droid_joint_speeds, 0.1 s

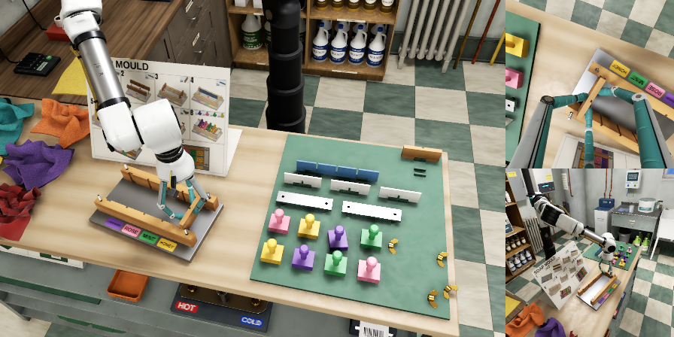R joints 29 99 -65 84 -73 53 -43, 327 -646 75, 5 2 -100, -91 -40 -5, 28, tips 0 -9 200, 23 11 199, -23 11 199. Torso joints 496. Base. Camera 899 -878 914, -51 39 -76, 66 75 -6

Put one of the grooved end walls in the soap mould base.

[-0.02, -0.05, -0.01, -0.04, -0.01, -0.03, -0.01, 0.93, 0.000, 0.000, 0.000, 0.000, 0.000, 0.000, 0.000, 0.000, 0.000, 0.000, 0.000, 0.000, 0.00]
